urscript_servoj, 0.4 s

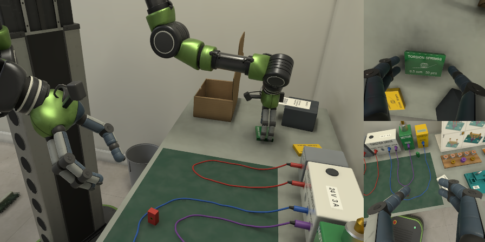R joints 27 -15 125 59 -102 49, 463 -237 212, 68 18 -71, 26 -97 1, 56, tips 0 -37 145, 12 36 147, -12 36 147. L joints 14 15 72 -39 -96 -78, 509 402 29, 0 0 -100, -46 89 0, 98, tips 0 58 146, 12 -57 147, -12 -57 147. Torso joints 739. Base. Camera 800 -490 504, -52 72 -45, 81 59 2
servoj([0.4708, -0.2549, 2.1773, 1.0304, -1.7838, 0.8476]) # right
rq_move(141) # right
set_thumb([0.000, -0.037, 0.145]) # right
set_index([0.012, 0.036, 0.147]) # right
set_middle([-0.012, 0.036, 0.147]) # right
servoj([0.2530, 0.2650, 1.2535, -0.6794, -1.6723, -1.3633]) # left
rq_move(57) # left
set_thumb([0.000, 0.058, 0.146]) # left
set_index([0.012, -0.057, 0.147]) # left
set_middle([-0.012, -0.057, 0.147]) # left
set_torso([0.739])
set_base([0.000, 0.000, 0.0000])

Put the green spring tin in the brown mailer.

rq_move(140) # right
set_index([0.012, 0.037, 0.147]) # right
set_middle([-0.012, 0.037, 0.147]) # right
servoj([0.2513, 0.2743, 1.1992, -0.6776, -1.6369, -1.3329]) # left
rq_move(56) # left
set_index([0.012, -0.058, 0.147]) # left
set_middle([-0.012, -0.058, 0.147]) # left
set_base([0.000, 0.000, -0.0004])
